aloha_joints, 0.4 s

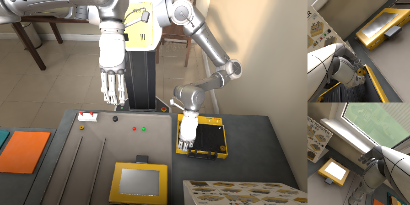R joints 106 39 -67 98 -104 94 -100, 562 38 442, 0 0 -100, 100 0 0, 104, tips 9 -10 133, 25 112 135, 7 113 135, -11 113 131. L joints 15 48 -36 126 20 -76 50, 550 262 69, 0 0 -100, -99 10 0, 19, tips 16 -32 134, 25 -68 136, 7 -67 136, -11 -44 71. Torso joints 724. Base. Camera 949 150 836, -64 -3 -77, -4 100 0
[0.268, 0.846, -0.635, 2.203, 0.357, -1.333, 0.873, 0.18, 0.016, -0.032, 0.134, 0.025, -0.068, 0.136, 0.007, -0.067, 0.136, -0.011, -0.044, 0.071, 1.857, 0.689, -1.162, 1.706, -1.814, 1.636, -1.747, 1.00, 0.009, -0.010, 0.133, 0.025, 0.112, 0.135, 0.007, 0.113, 0.135, -0.011, 0.113, 0.131, 0.724, 0.000, 0.000, 0.000]

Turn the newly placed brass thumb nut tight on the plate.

[0.272, 0.890, -0.639, 2.197, 0.432, -1.245, 0.775, 0.02, 0.016, -0.038, 0.132, 0.026, -0.063, 0.134, 0.007, -0.064, 0.134, -0.011, -0.044, 0.068, 1.858, 0.688, -1.163, 1.706, -1.814, 1.636, -1.746, 1.00, 0.009, -0.010, 0.133, 0.025, 0.112, 0.135, 0.007, 0.113, 0.135, -0.011, 0.113, 0.131, 0.724, 0.000, 0.000, -0.001]
